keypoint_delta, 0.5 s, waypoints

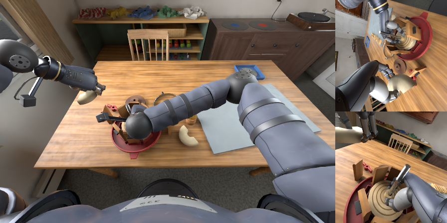R -147 457 284, -31 95 8, 4 -8 100, 19, tips 14 28 125, 23 62 125, 7 62 125, -10 43 56, -22 41 51. L -312 350 367, -26 84 48, -97 -24 -9, 35, tips 14 -18 124, 24 -69 125, 6 -68 125, -10 -43 56, -22 -41 51. Base. Camera 570, 0 80 60, 100 0 0

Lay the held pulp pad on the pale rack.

R500504500500499514499501487t499500500m500499500r500500500l501499501 L500500500515503501486495498t501486498i498506499m500505498r500500500l501500500
